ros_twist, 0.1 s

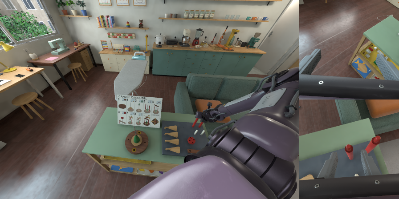R 313 -665 209, 38 -46 -80, -77 -63 0, 45. L 240 398 347, 83 -2 -56, 7 -99 13, 110. Base. Head -34 43. Camera 136 -31 873, 60 -42 -69, -56 -83 1

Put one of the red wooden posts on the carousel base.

right_twist: {linear: {x: 0.039, y: -0.046, z: -0.071}, angular: {x: 0.00, y: 0.00, z: 0.00}}
right_gripper: {position: 0.045}
left_twist: {linear: {x: 0.000, y: 0.000, z: 0.000}, angular: {x: 0.00, y: 0.00, z: 0.00}}
left_gripper: {position: 0.110}
cmd_vel: {linear: {x: 0.000, y: 0.000}, angular: {z: 0.00}}
head: {pan: 0.00, tilt: 0.00}
